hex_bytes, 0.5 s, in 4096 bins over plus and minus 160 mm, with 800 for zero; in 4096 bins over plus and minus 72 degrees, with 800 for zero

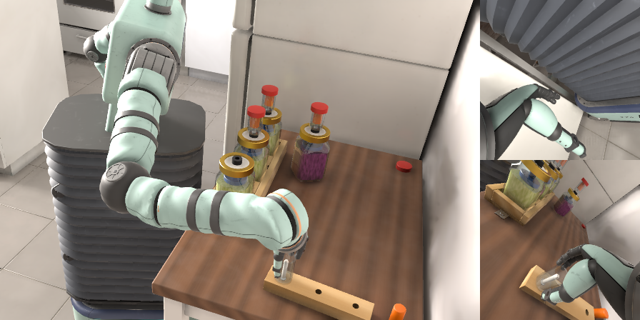R 135 633 633, 0 100 1, 55 -1 84, 50, tips 13 8 105, 18 70 105, 4 70 105. L -207 1008 1488, 0 100 0, -68 0 73, 81, tips 13 10 103, 18 -89 104, 3 -89 105. Base. Camera 1521, 4 55 84, 100 -8 0

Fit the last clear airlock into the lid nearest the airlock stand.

7FC8028028008008007DE7FE8378008017C17FF8007BD800800800800800800800000800800800800800800800800800800800800
